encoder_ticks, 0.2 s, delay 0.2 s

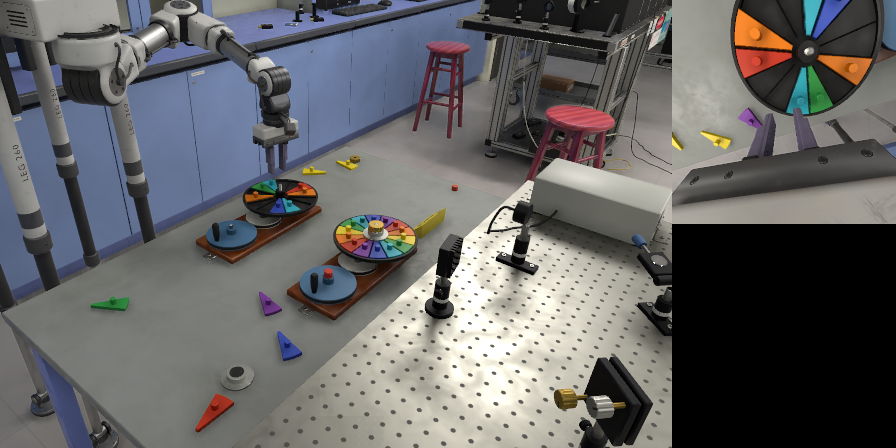R joints -104 101 100 125 -93 -75 1, 526 267 103, 0 -1 -100, -35 -94 1, 26. Torso joints 634. Base. Camera 1212 -791 693, -37 77 -52, 89 45 2
861,3196,3191,3474,985,1194,2057,26,634,0,0,2048

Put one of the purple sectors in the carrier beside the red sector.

840,3148,3242,3341,1020,1210,2619,26,636,0,0,2048
